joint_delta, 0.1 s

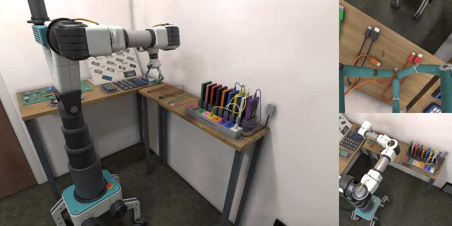R joints 90 10 -103 90 83 -76 -5, 597 90 891, 10 0 -99, 5 100 0, 8, tips 0 -12 167, 8 6 165, -7 6 165. Torso joints 381. Base. Camera -181 -922 1358, 58 66 -47, 75 -66 0

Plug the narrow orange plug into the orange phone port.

R482509498517504503507492t500502499i499498499m501498499 B500500500
